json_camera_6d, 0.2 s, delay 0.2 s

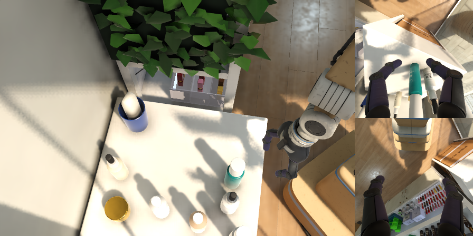R 571 -193 825, 6 39 92, -82 54 -18, 126, tips 0 -74 146, 0 74 147. L 237 103 890, -16 45 88, 32 86 -39, 54, tips 0 36 146, 0 -35 147. Camera 962, -6 -39 -92
{"right": {"position": [0.571, -0.193, 0.825], "rotation": [0.567, 0.744, -0.353, -0.821, 0.542, -0.177], "gripper": 0.126, "thumb": [0.000, -0.074, 0.146], "index": [0.000, 0.074, 0.147]}, "left": {"position": [0.237, 0.103, 0.890], "rotation": [0.933, -0.221, 0.284, 0.323, 0.864, -0.386], "gripper": 0.054, "thumb": [0.000, 0.036, 0.146], "index": [0.000, -0.035, 0.147]}}

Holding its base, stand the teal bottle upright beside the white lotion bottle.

{"done": true}
